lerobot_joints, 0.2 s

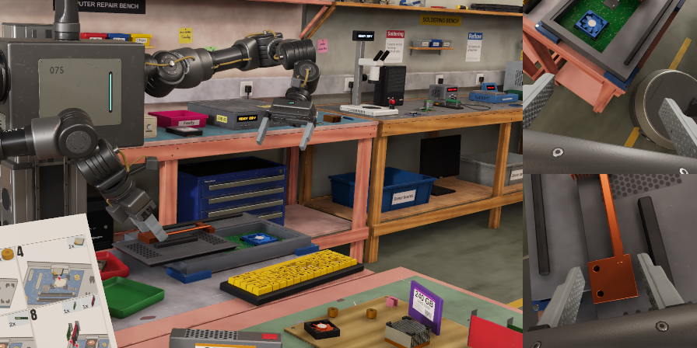R joints 72 25 -73 100 -66 -1 -113, 506 -11 859, -2 62 -79, 100 4 0, 57. L joints 32 101 -27 121 -50 33 -113, 394 426 1002, 30 -60 -74, -90 -44 0, 110. Torso joints 662. Camera 1819 -773 1327, -76 61 -22, 62 79 5
{"right_j1.pos": 71.9, "right_j2.pos": 25.2, "right_j3.pos": -73.0, "right_j4.pos": 100.2, "right_j5.pos": -65.9, "right_j6.pos": -0.6, "right_j7.pos": -113.2, "right_grip.pos": 51, "left_j1.pos": 32.0, "left_j2.pos": 101.4, "left_j3.pos": -27.5, "left_j4.pos": 121.4, "left_j5.pos": -50.3, "left_j6.pos": 32.9, "left_j7.pos": -112.6, "left_grip.pos": 100, "t1.pos": 662.3}

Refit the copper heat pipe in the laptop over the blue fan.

{"right_j1.pos": 71.9, "right_j2.pos": 25.1, "right_j3.pos": -73.0, "right_j4.pos": 100.2, "right_j5.pos": -65.9, "right_j6.pos": -0.7, "right_j7.pos": -113.2, "right_grip.pos": 15, "left_j1.pos": 32.1, "left_j2.pos": 101.5, "left_j3.pos": -27.5, "left_j4.pos": 121.4, "left_j5.pos": -50.3, "left_j6.pos": 32.9, "left_j7.pos": -112.6, "left_grip.pos": 100, "t1.pos": 662.3}
